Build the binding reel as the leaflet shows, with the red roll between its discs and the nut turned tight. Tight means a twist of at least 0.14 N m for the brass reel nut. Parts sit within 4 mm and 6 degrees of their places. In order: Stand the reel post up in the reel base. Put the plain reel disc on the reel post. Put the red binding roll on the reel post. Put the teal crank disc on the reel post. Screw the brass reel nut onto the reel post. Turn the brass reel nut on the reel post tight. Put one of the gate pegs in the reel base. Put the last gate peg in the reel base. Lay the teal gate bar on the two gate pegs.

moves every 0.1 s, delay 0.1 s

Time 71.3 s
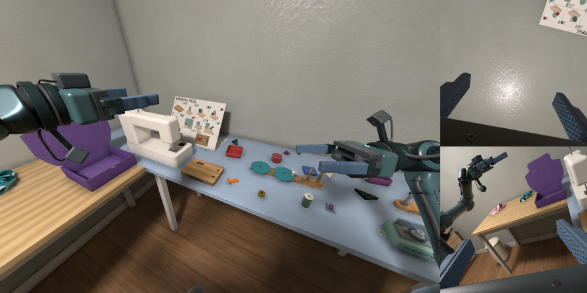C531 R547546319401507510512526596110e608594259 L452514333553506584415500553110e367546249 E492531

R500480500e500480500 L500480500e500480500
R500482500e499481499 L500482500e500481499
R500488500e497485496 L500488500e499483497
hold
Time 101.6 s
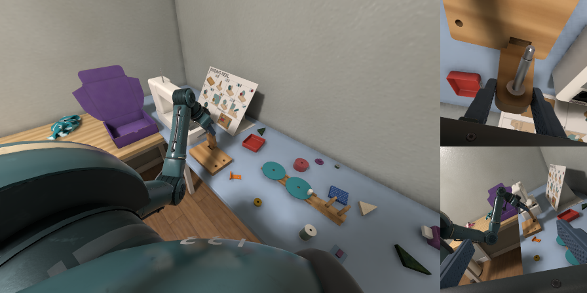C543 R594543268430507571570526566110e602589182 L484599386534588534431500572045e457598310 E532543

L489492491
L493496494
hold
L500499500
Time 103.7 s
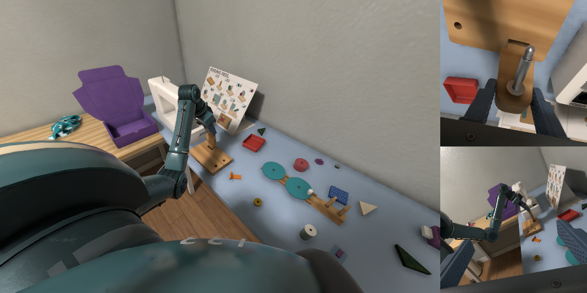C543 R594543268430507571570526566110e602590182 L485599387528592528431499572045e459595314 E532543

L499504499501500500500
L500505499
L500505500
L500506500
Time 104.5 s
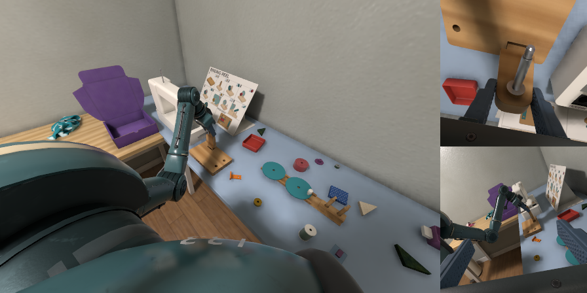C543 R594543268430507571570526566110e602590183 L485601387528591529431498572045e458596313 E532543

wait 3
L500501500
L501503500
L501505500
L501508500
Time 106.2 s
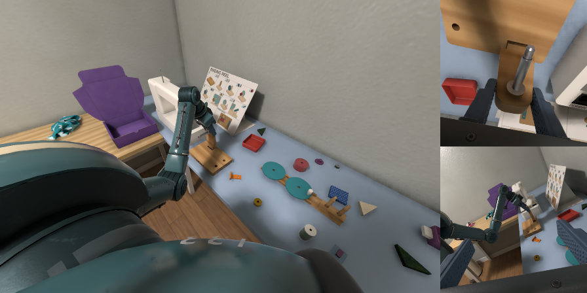C543 R594543268430507571570526566110e602589182 L485601387528592529431498572045e459596313 E532543

L499495501
hold
L500499500
hold
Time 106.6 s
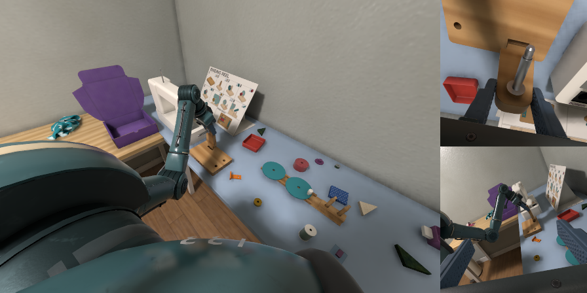C543 R594543268430507571570526566110e602589182 L485599387528592529431498572045e459595313 E532543

hold
L500501499
L499503499
L498504499499499500500
L499505499
L500506499
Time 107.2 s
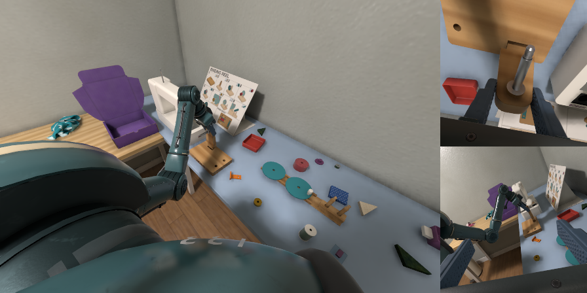C543 R594543268430507571570526566110e602589182 L485600387528592529430499572045e459596313 E532543

L500506499
L500500500500500500500
hold
hold
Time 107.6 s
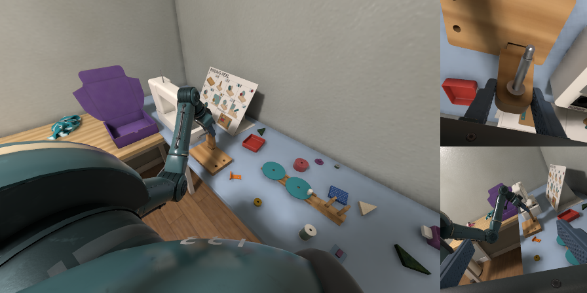C543 R594543268430507571570526566110e602590183 L484601387528592529430499572045e459596312 E532543

hold
hold
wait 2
L500502499500501501500
L500504499
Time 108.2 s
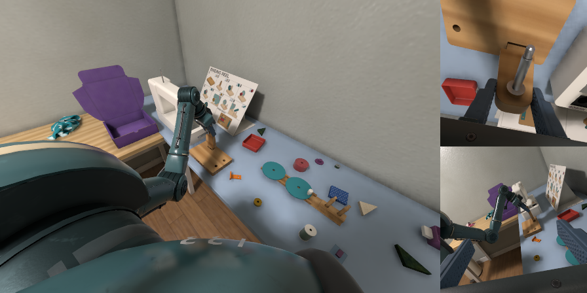C543 R594543268430507571570526566110e602590182 L484601387528592529430499572045e459596312 E532543

L500507499
L500509500
L500500501500500500500
hold
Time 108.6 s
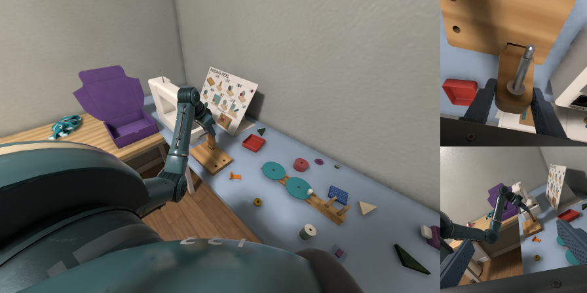C543 R594543268430507571570526566110e602590183 L484601387528591529431498572045e459597312 E532543

L501500501
hold
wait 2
L500500499499500500500
L500499499
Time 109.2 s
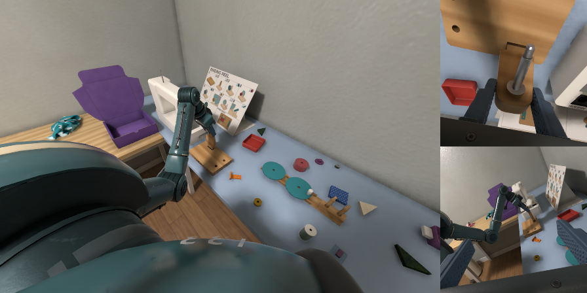C543 R594543268430507571570526566110e602589182 L484601386528592529431498572045e459597312 E532543

L500497500
L500495501
L500495501
L500497500
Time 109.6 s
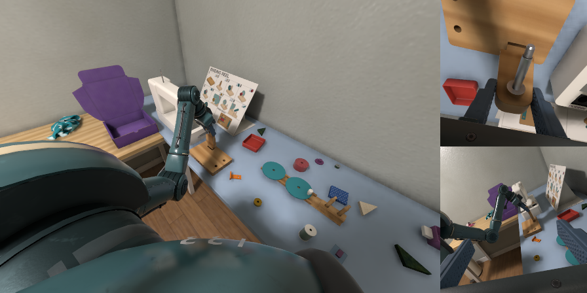C543 R594543268430507571570526566110e602589182 L484600386528592528431499572045e459596313 E532543

hold
hold
hold
L500501500
L501503500
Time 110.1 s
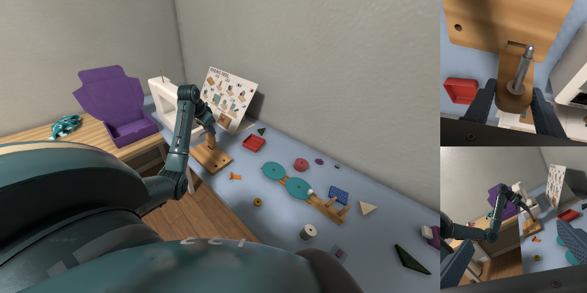C543 R594543268430507571570526566110e602589182 L484599386528592529431498572045e459596313 E532543

L502505500
L501505500
L500505500
L500506500
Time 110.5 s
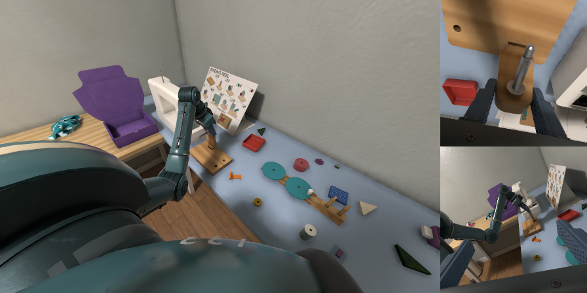C543 R594543268430507571570526566110e602590183 L485601386528592529431498572045e459596312 E532543

L500509500
L500500500
hold
L501500501
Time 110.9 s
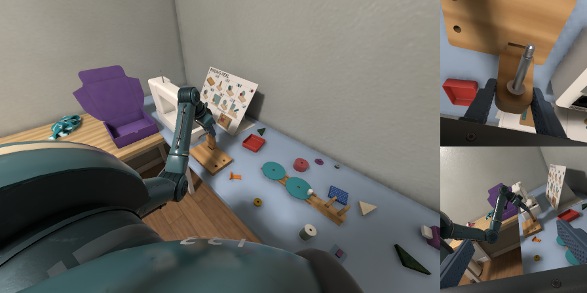C543 R594543268430507571570526566110e602589182 L485601386528592529431499572045e459596312 E532543

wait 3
L500501500
L501503500
L501506499
L501508499
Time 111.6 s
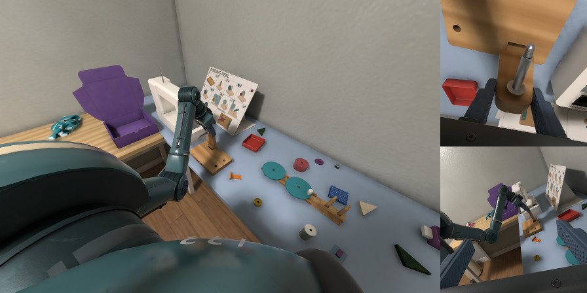C543 R594543268430507571570526566110e602590183 L485601387528592529431498572045e460596312 E532543

L501511500
L501500501
hold
hold
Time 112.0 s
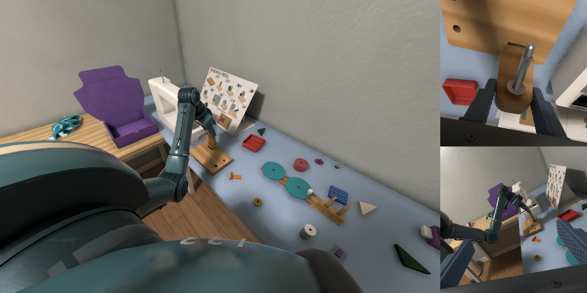C543 R594543268430507571570526566110e602590183 L485601387528592529431498572045e460597312 E532543

L500500499
hold
hold
L500499499
L500497499
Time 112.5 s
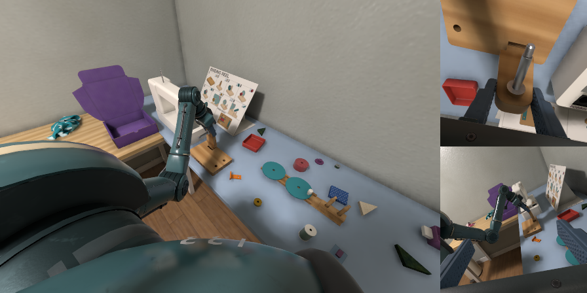C543 R594543268430507571570526566110e602589182 L485601386528592529431498572045e460596312 E532543

L500495500
L500494501
hold
L500499500
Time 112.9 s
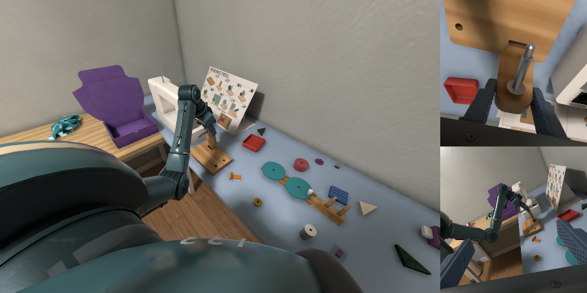C543 R594543268430507571570526566110e602589182 L485599386528592529431498572045e460596313 E532543

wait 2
L500501500
L499503501
L498505502
L498505501
L499505500
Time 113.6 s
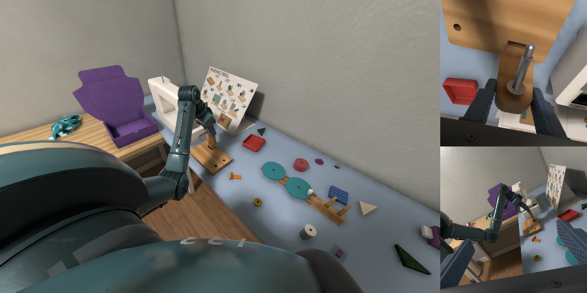C543 R594543268430507571570526566110e602589182 L485600387528592529431498572045e460596313 E532543

L500506500
L500508500
L500500501500500500500
hold
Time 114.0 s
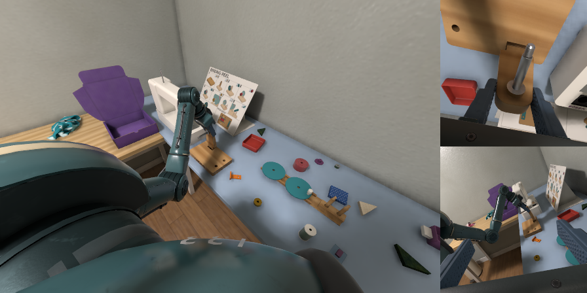C543 R594543268430507571570526566110e602590183 L484601387528591529431498572045e460596312 E532543

hold
hold
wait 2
L500501500500500501500
L500503499
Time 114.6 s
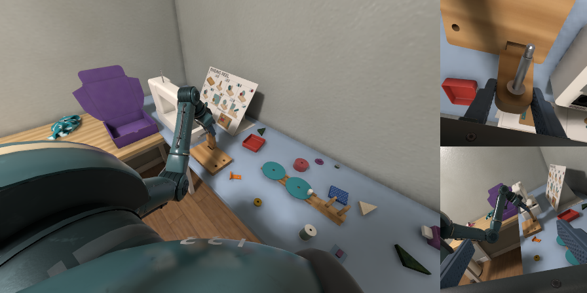C543 R594543268430507571570526566110e602590183 L484601387528591529431499572045e460596312 E532543

L499506499
L499508500500500501500
L500510500
L500501501500500500500
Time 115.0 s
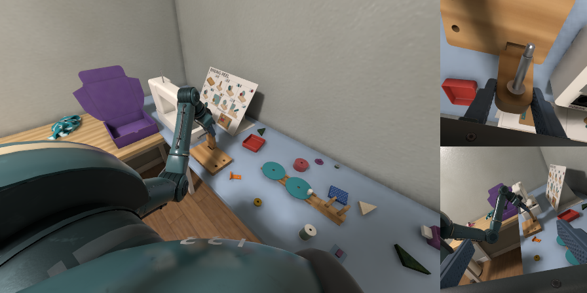C543 R594543268430507571570526566110e602590183 L484601387528591529431498572045e460597312 E532543

hold
L501500501500500501500
L500501500500500501500
hold
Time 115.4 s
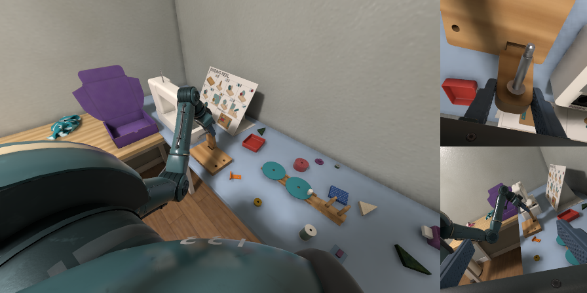C543 R594543268430507571570526566110e602590183 L484601387528591529431498572045e460596312 E532543

hold
L500499500500500501500
L500497500
L500495501
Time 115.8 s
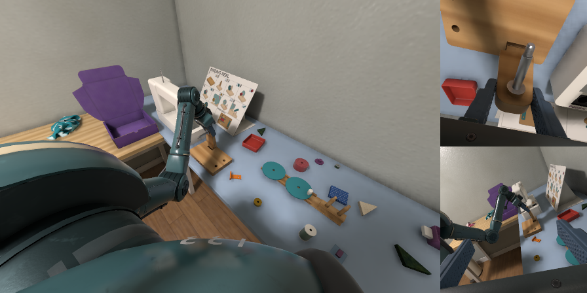C543 R594543268430507571570526566110e602589183 L484601387528592529431498572045e460596312 E532543

L500494501
hold
hold
hold
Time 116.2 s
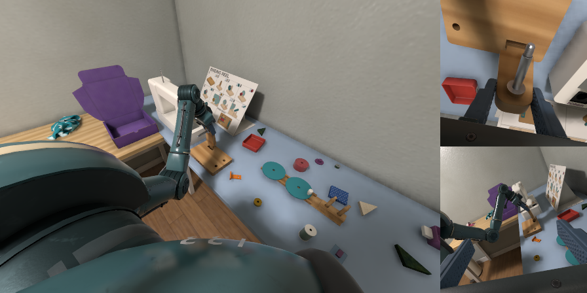C543 R594543268430507571570526566110e602589182 L484599387527592529431498572045e460595313 E532543

L501501500
L502503500
L503504500499500499500
L502505500
L501505500
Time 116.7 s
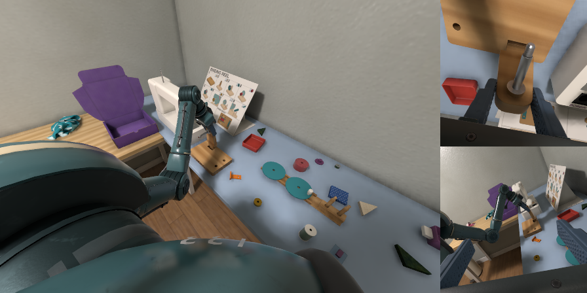C543 R594543268430507571570526566110e602589182 L485601387528592528431499572045e461596313 E532543

L500506499
L500508499
L500500501
hold
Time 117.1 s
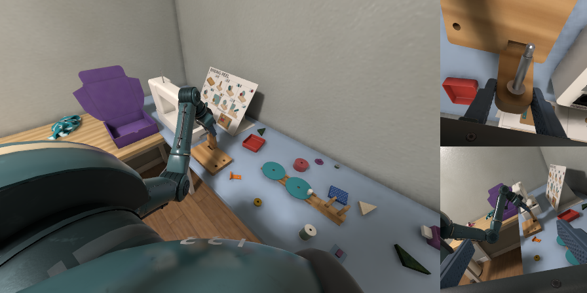C543 R594543268430507571570526566110e602590183 L485601387528591529431499572045e461596312 E532543

hold
hold
L500500499
hold
L500501499
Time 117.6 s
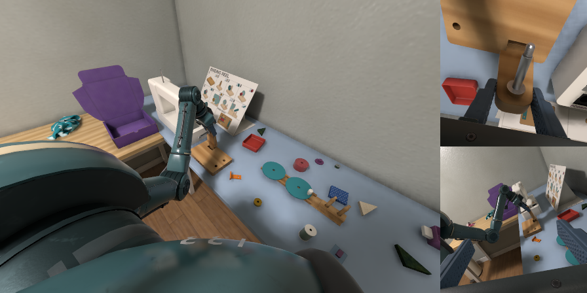C543 R594543268430507571570526566110e602589182 L485601387528592529431499572045e461596312 E532543

L499503499
L499505499500500501500
L499508499500499501500
L500510500
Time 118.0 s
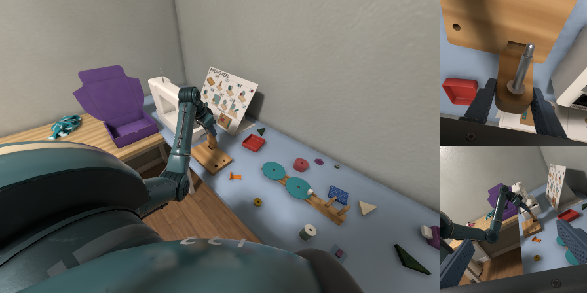C543 R594543268430507571570526566110e602590183 L485601387528591529431498572045e461596312 E532543

L500500501500500500500
hold
L501500501
hold
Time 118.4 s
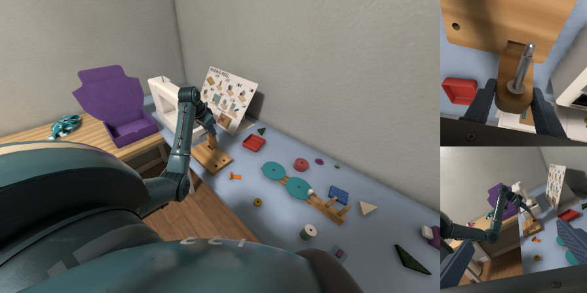C543 R594543268430507571570526566110e602590182 L485601387528591529430498572045e461596312 E532543

hold
hold
L500499500499500501500
L500498500
L499497500497500503500
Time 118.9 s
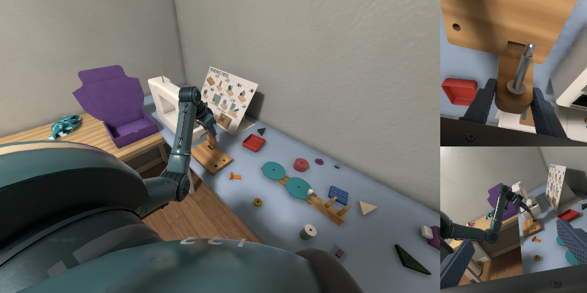C543 R594543268430507571570526566110e602589182 L485601387527592529430498572045e461596312 E532543

L498498499495500505500
L499498499495500505500e497493509
L499500499496500504500
hold
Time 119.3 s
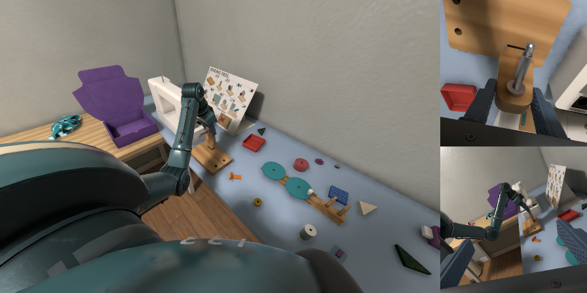C543 R594543268430507571570526566110e602589182 L485600386522595523431499572045e461594315 E532543

hold
hold
L500501500
L500503500501500500500
L500505501
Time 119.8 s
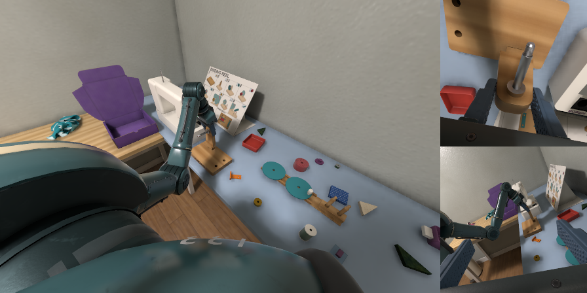C543 R594543268430507571570526566110e602589182 L485600386521595522431499572045e460593316 E532543

L500506500e495502497
L500506500
L500506500
L500506500
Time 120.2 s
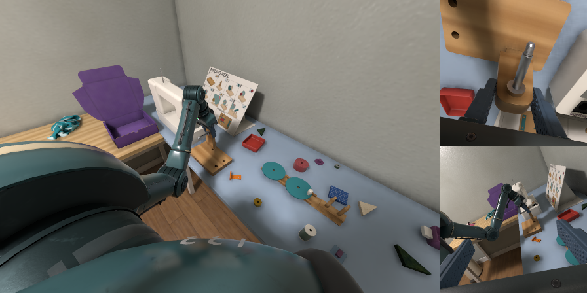C543 R594543268430507571570526566110e602590182 L485603387521595522430498572045e459594315 E532543

L500505500
L500505500
L500505500
L500504500
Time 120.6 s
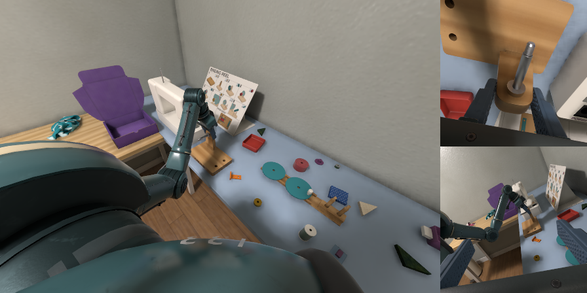C543 R594543268430507571570526566110e602590182 L485606387521595522431498572045e459595314 E532543

hold
hold
L500502500500500500525
hold
hold
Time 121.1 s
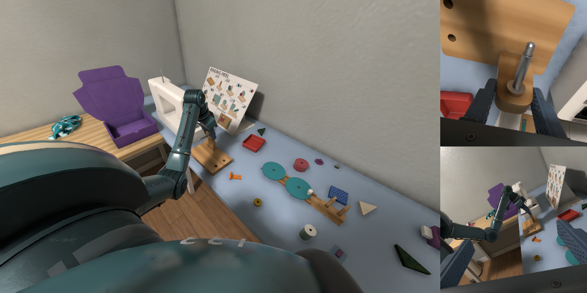C543 R594543268430507571570526566110e602590183 L485606387521595522431498572049e459595313 E532543

hold
hold
hold
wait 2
L500495500502500498500
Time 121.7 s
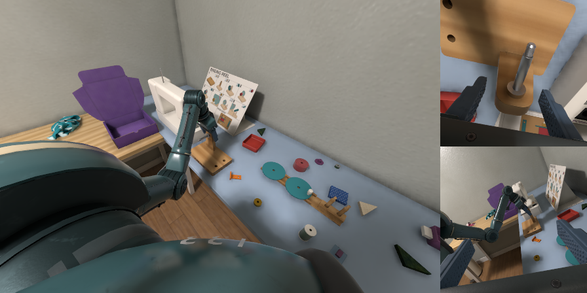C543 R594543268430507571570526566110e602590182 L485607387521595523431498572070e459596313 E532543

L500489500505500495500
L501479500509500490500
L502471500512501486500
L508468498514505484500
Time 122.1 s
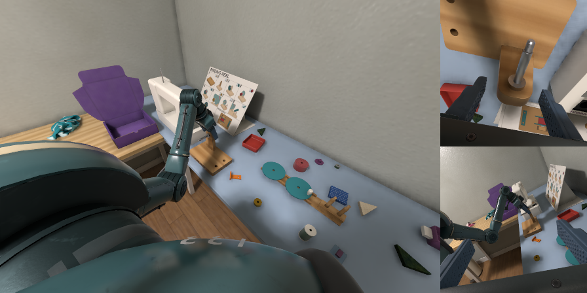C543 R594543268430507571570526566110e602590182 L485602387528591529430498572070e459597312 E532543

L516472494513509484540
L528484489509516487500
L538498484505522491500e506505493
L548510479502528494500
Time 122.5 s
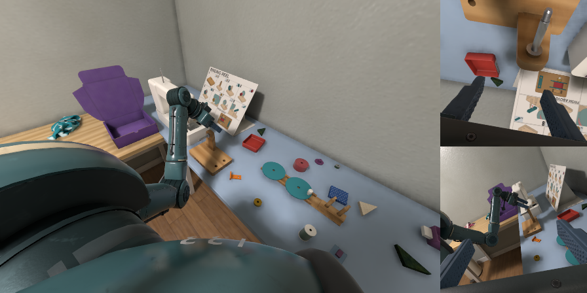C543 R594543268430507571570526566110e602590183 L491591384551576539441499580079e462600308 E532543

L553518475500532497500
L556521473499533498500
L555522472499533499500
L553522472499534499500
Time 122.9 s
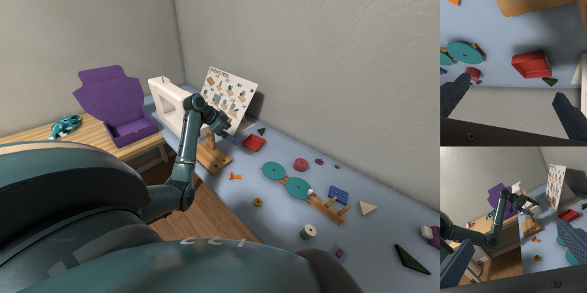C543 R594543268430507571570526566110e602589182 L514597374568572512482500598110e466599306 E532543

L551521473499533499500
L548522475499529499500
L542523478499525499500
L533523482499519500500
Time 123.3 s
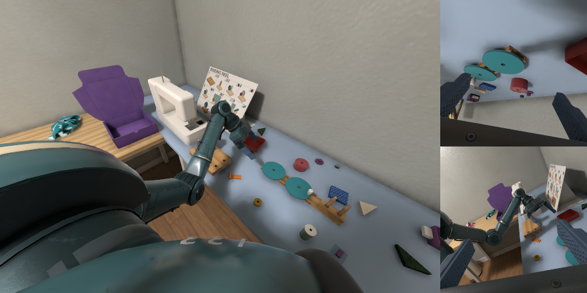C543 R594543268430507571570526566110e602589182 L536606363566571478529502596110e474594310 E532543

L523520488500511500500
L513514493500505500500
L506510496500502500500
L502505499
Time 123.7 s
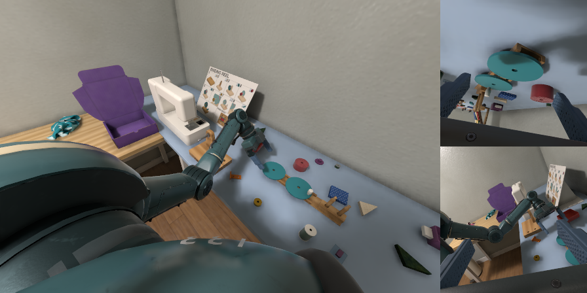C543 R594543268430507571570526566110e602589182 L547615357561571464548503587110e479591312 E532543

hold
hold
L502502499
L504505497
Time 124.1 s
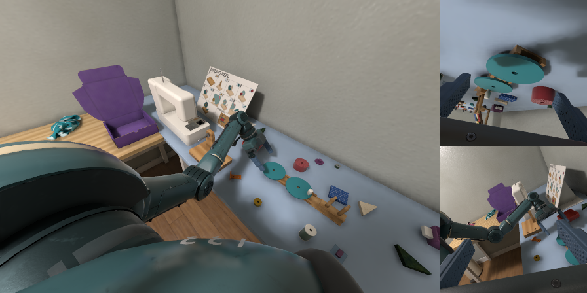C543 R594543268430507571570526566110e602589183 L548616357561571464549502587110e479591312 E532543

L507510495
L510514494
L512516493
L512516492
